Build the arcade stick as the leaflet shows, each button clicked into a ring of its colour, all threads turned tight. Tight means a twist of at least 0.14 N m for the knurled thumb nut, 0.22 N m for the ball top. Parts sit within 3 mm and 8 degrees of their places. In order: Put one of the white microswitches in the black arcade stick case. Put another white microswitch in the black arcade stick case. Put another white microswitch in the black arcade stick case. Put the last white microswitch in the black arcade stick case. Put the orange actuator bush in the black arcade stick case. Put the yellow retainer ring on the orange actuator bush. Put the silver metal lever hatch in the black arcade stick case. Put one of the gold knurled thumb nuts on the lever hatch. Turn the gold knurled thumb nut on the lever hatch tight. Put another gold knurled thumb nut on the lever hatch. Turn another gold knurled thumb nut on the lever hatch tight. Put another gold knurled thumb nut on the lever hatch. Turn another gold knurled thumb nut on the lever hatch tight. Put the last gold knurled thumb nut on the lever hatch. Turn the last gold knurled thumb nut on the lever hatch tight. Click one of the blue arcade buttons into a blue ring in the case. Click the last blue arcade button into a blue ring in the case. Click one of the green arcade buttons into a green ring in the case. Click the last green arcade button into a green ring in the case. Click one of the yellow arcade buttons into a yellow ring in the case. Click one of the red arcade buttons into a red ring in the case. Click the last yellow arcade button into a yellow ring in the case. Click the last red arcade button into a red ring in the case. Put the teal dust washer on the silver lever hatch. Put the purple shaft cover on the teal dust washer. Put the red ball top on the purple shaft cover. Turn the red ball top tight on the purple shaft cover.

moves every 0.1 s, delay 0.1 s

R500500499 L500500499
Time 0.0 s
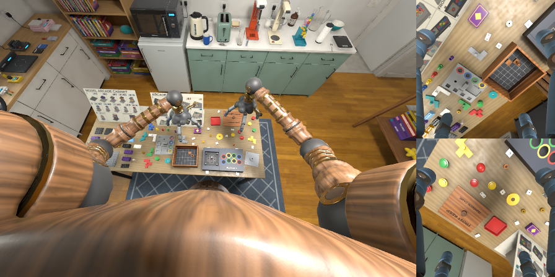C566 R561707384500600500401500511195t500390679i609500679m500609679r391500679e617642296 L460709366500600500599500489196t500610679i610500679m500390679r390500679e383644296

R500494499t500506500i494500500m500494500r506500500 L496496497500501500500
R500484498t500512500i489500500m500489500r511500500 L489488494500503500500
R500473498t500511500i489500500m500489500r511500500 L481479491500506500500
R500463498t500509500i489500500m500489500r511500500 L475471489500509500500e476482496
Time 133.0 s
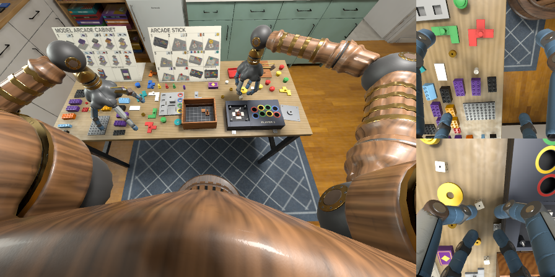C566 R556657404499600499431499427045t500468679i533500679m500532679r467500679e629572335 L400637346500600500570500428196t500610679i610500679m500390679r390500679e334581269

R509517537
R506513526
R503507515
hold
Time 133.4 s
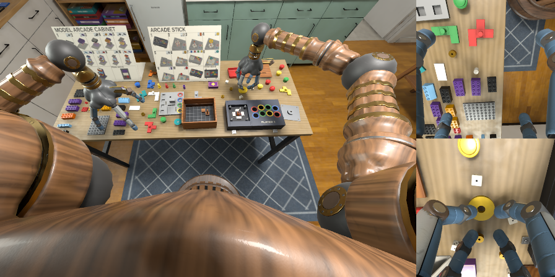C566 R561663420500600499431499428045t500468679i533500679m500532679r467500679e620576340 L400637345500600500570500428196t500610679i610500679m500390679r390500679e334581268

hold
R500503501
hold
hold
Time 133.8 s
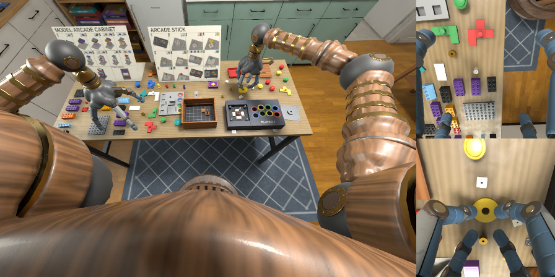C566 R561664421500600500431500428045t500468679i533500679m500532679r467500679e620576340 L400637345500600500570500428196t500610679i610500679m500390679r390500679e334581268

hold
R500503502
hold
hold
hold
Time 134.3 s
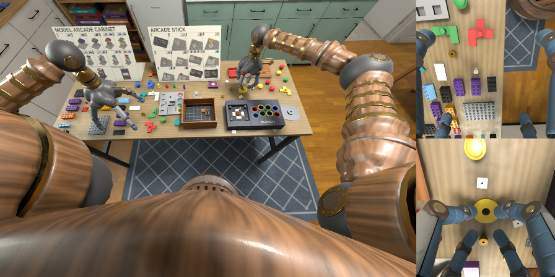C566 R561664421500600500431500428045t500468679i533500679m500532679r467500679e620576340 L400637345500600500570500428196t500610679i610500679m500390679r390500679e334581268

R500509501
R500516501
R500519501
R500517502
R500516502
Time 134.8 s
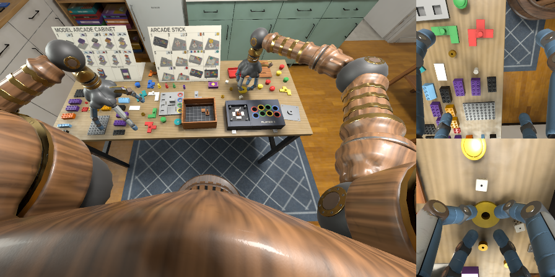C566 R561670421500600500431500428045t500468679i533500679m500532679r467500679e619580340 L400637345500600500570500428196t500610679i610500679m500390679r390500679e334581268

R500515501e504500497
hold
R500504502
Rm499501500
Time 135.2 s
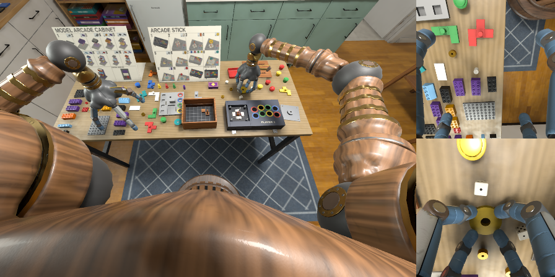C566 R561674421500600500431500428045t500468679i533500679m501532679r468500679e619581340 L400637346500600500570500428196t500610679i610500679m500390679r390500679e335581268

hold
Rt500503500i497500500m499497500r503500500
Rt500506500i495500500m499496500r505500500
Ri494500500
R500504501t500505500i494500500m499500500r506500500
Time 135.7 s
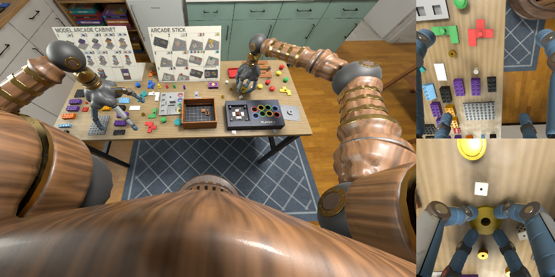C566 R561674421500600500431500428040t500472679i530500680m500531679r469500680e619581340 L400638346500600500570500428196t500610679i610500679m500390679r390500679e335581269

Rt500502499i496500498m500496498r505500498
Rt500504497i492500495m500492496r509500495
Rt500507495i487500493m500487494r514500493
hold
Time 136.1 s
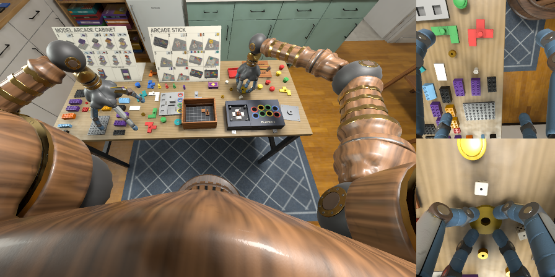C566 R561674421500600500431500428039t500473679i530500679m500531679r469500679e619581340 L400638346500600500570500428196t500610679i610500679m500390679r390500679e335581269

hold
hold
R500503501
R500502501
R500501502
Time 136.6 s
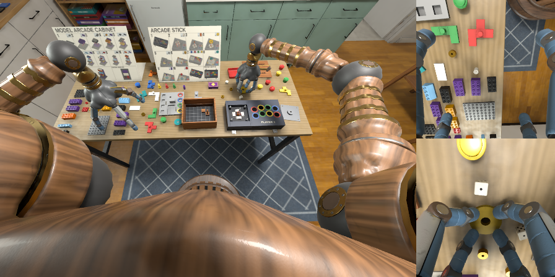C566 R561674421500600500431500428038t500473678i530499679m501531679r469500679e619581340 L400637346500600500570500428196t500610679i610500679m500390679r390500679e335581268

R500499502
R500494501
R500488501
R499479500
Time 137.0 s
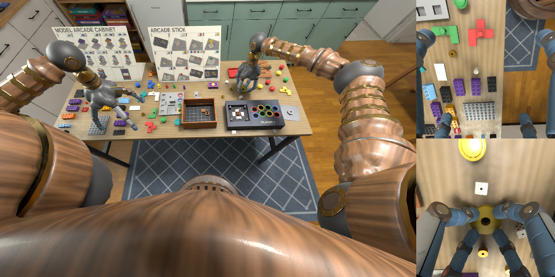C566 R562671421500600500431500428038t500473678i530499679m501531679r469500679e620580339 L400637345500600500570500428196t500610679i610500679m500390679r390500679e334581268

R498471497
R496471487e518478492
R493475474e522479489
R489480460e526482485
